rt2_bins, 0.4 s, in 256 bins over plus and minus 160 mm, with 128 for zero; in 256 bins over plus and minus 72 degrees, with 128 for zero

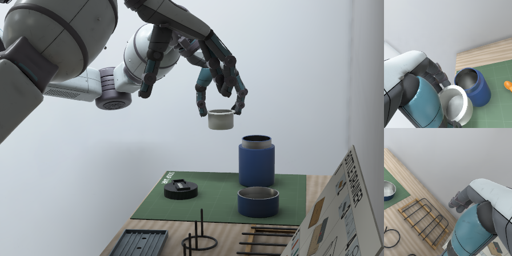R 567 -398 341, 0 0 -100, 100 0 0, 119, tips 21 -14 152, 30 130 154, 6 130 155. L 728 119 203, 0 -1 -100, -99 -12 0, 71, tips 21 -12 153, 30 -104 155, 6 -103 155. Base. Camera 419 -1517 505, 14 97 -21, 99 -15 -2

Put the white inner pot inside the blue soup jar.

0 128 128 128 128 128 128 0 128 128 128 128 128 128 128 128 128 185 100 127 128 128 123 134 128 128 128 128 128 128 128 128 128 128 128 128
